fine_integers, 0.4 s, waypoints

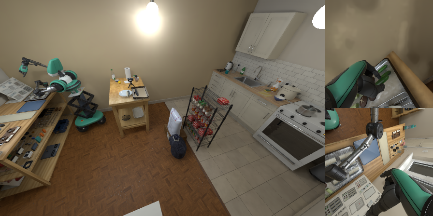R 535 33 1239, 70 -22 -69, -16 88 -44, 72, tips 15 -12 123, 15 105 124, 6 43 74, -10 40 66, -21 40 59. L 526 -166 881, 11 -9 -99, -14 98 -11, 5, tips 16 -34 124, 16 -62 126, 7 -45 63, -10 -43 56, -22 -41 51. Base. Camera -1215 1975 1978, -17 -76 -63, -98 18 5
53539,3266,123938,-4143,23384,-4701,7154,1515,-1210,12304,1498,10550,12370,609,4338,7412,-1008,3989,6629,-2125,3959,5931,52604,-16624,88150,-2244,30281,-1557,454,1609,-3393,12419,1591,-6235,12555,663,-4461,6294,-967,-4306,5572,-2176,-4141,5115,0,0,0

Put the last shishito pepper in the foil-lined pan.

53537,3271,123934,-4141,23385,-4702,7154,1515,-1210,12304,1498,10549,12370,609,4338,7412,-1008,3988,6629,-2125,3959,5931,52575,-16586,85337,-2240,30219,-1652,0,1730,-4392,12118,1728,-5207,12242,661,-4465,6291,-978,-4331,5554,-2145,-4140,5115,0,0,0
